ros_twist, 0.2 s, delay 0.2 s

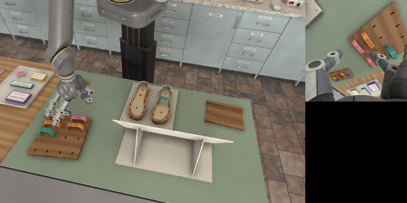R 561 110 133, -1 -1 -100, 96 -27 -1, 74, tips 0 -50 176, 30 124 157, 0 47 178, -30 125 157. Base. Camera 919 664 847, -59 -30 -75, -51 86 6

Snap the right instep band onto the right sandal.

twist: {linear: {x: 0.190, y: -0.102, z: -0.015}, angular: {x: 0.01, y: 0.04, z: -1.12}}
gripper: {position: 0.074}
thumb: {thumb_x: 0.000, thumb_y: 0.000, thumb_z: 0.000}
index: {index_x: 0.000, index_y: 0.000, index_z: 0.000}
middle: {middle_x: 0.000, middle_y: 0.000, middle_z: 0.000}
ring: {ring_x: 0.000, ring_y: 0.000, ring_z: 0.000}
cmd_vel: {linear: {x: 0.000, y: 0.000}, angular: {z: 0.00}}
